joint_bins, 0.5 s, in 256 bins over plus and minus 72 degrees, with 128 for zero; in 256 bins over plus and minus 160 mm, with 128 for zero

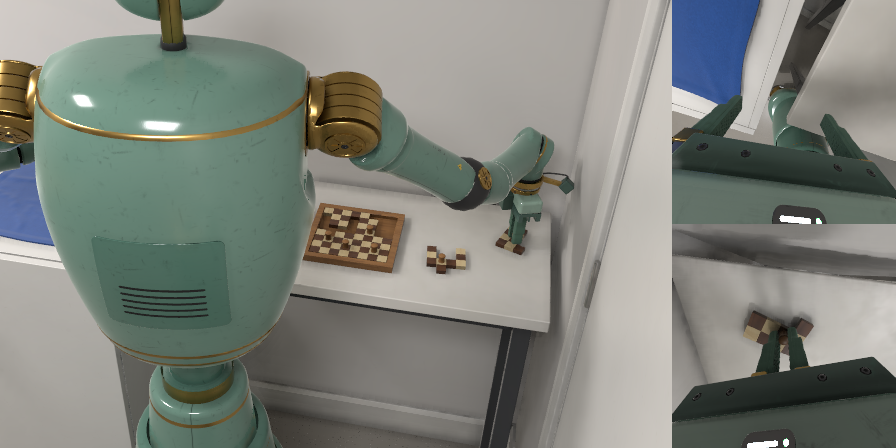R joints 31 40 5 44 62 -97 79, 409 -606 23, 0 0 -100, -99 -17 0, 13. L joints 40 40 -64 110 85 -110 96, 366 185 73, 0 0 -100, 0 -100 0, 110. Torso joints 416. Base. Camera -1075 -247 1119, 81 1 -59, 3 -100 3

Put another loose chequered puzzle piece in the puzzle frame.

124 130 133 143 135 112 139 1 128 128 128 128 128 128 128 255 128 128 128 128
